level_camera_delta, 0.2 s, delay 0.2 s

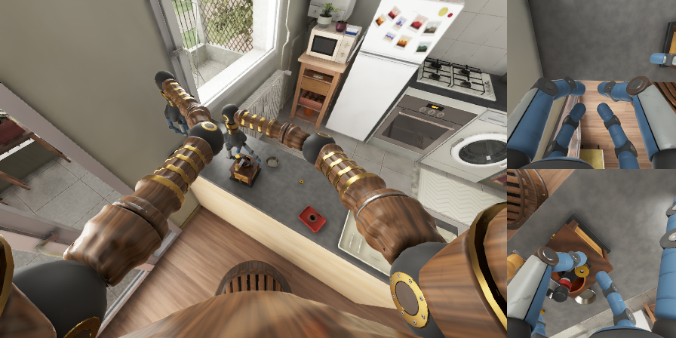R -101 796 641, 0 100 -1, 42 1 91, 29, tips 0 -25 179, 140 0 163, 0 24 179, -146 0 158. L -372 695 727, 0 100 0, 97 0 26, 34, tips 0 27 178, 27 0 178, 0 -27 179, -27 0 179. Base. Camera 1866, 0 83 56, 100 0 0

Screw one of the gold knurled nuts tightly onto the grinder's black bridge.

R504500483501484500499t500501500i506500494m499500500r500500500 L500500500t500500500i500500500m500499500r499500500 B500500500
